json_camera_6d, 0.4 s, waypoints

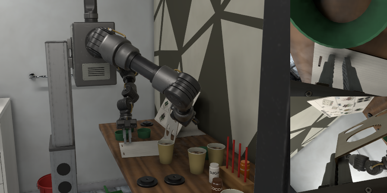R 161 46 1622, -6 -16 99, -41 90 12, 2. L -97 250 1800, 8 98 -19, 98 -4 19, 16. Base. Camera 614, -1 -98 -20
{"right": {"position": [0.161, 0.046, 1.622], "rotation": [0.909, 0.398, 0.124, -0.412, 0.903, 0.119], "gripper": 0.002}, "left": {"position": [-0.097, 0.250, 1.800], "rotation": [-0.183, 0.203, 0.962, 0.980, -0.038, 0.194], "gripper": 0.016}, "base": [0.000, 0.000, 0.000]}

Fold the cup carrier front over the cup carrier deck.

{"right": {"position": [0.134, 0.049, 1.619], "rotation": [0.991, 0.106, 0.087, -0.120, 0.977, 0.176], "gripper": 0.000}, "left": {"position": [-0.097, 0.253, 1.801], "rotation": [-0.177, 0.201, 0.963, 0.982, -0.035, 0.187], "gripper": 0.016}, "base": [0.001, 0.000, 0.000]}
